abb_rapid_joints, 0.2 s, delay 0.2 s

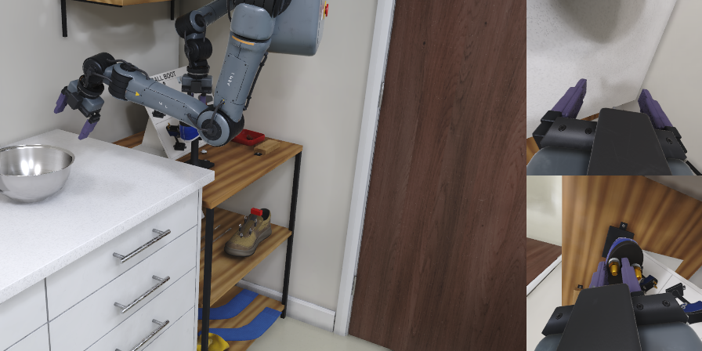R joints 65 62 -96 127 -74 -26 54, 300 -270 207, 0 0 -100, 99 14 0, 27. L joints 9 -8 -14 98 1 -75 83, 574 61 242, 52 -22 -83, 78 -27 56, 94. Torso joints 611. Base. Camera -171 1634 787, 11 -92 -37, -99 -15 7
T_ROB_R: MoveAbsJ [64.9,61.6,-95.9,126.8,-73.8,-26.1,53.8], vmax, fine, tool0;
T_ROB_R: g_MoveTo 27.1;
T_ROB_L: MoveAbsJ [9.4,-8.2,-14.0,97.7,0.6,-75.0,82.9], vmax, fine, tool0;
T_ROB_L: g_MoveTo 94.0;
Set_torso [610.7];
Set_base [0.0,0.0,0.0];

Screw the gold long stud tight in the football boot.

T_ROB_R: MoveAbsJ [65.6,61.5,-96.8,126.9,-73.6,-26.0,0.6], vmax, fine, tool0;
Set_base [-0.1,0.0,0.0];
